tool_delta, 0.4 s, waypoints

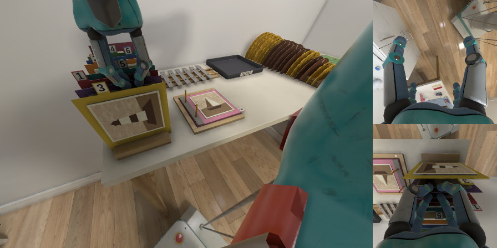R -103 110 225, -1 100 2, -93 -1 38, 15, tips 0 -14 123, 15 0 124, 0 15 123, -17 0 124. L -519 -99 -222, 0 100 -1, 71 1 71, 126, tips 0 73 123, 73 0 123, 0 -73 123, -73 0 123. Base. Head -45 46. Camera 248, 0 72 70, 100 0 0

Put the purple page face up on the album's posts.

R500499503500500500485t500509500i492500500m500492500r508500500 B500500500 E501500
